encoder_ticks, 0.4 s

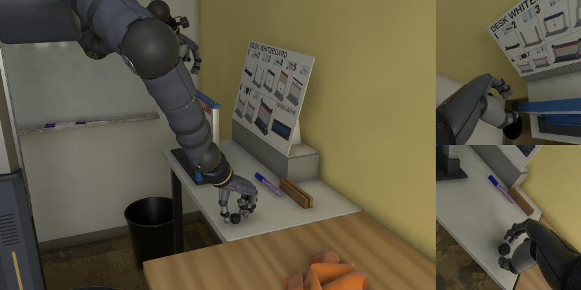R joints 40 57 -101 83 -22 -19 106, 429 -341 23, 1 0 -100, 97 23 1, 38, tips 15 20 124, 24 73 125, 6 73 126, -10 40 66, -21 39 60. L joints 28 29 -43 120 7 -104 66, 490 164 297, 0 0 -100, -93 -38 0, 37, tips 15 -21 125, 23 -73 126, 6 -72 126, -10 -40 66, -22 -39 60. Torso joints 925. Camera 19 -1165 571, 37 85 -36, 92 -40 0
2502,2698,896,2988,1798,1831,3250,38,15,20,124,24,73,125,6,73,126,-10,40,66,-21,39,60,2364,2373,1560,3415,2125,860,2800,37,15,-21,125,23,-73,126,6,-72,126,-10,-40,66,-22,-39,60,925

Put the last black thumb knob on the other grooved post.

2493,2691,902,2977,1792,1833,3254,36,15,22,124,24,71,125,6,70,126,-10,40,66,-21,39,59,2364,2373,1560,3415,2125,860,2800,37,15,-21,125,23,-73,126,6,-72,126,-10,-40,66,-21,-38,59,925
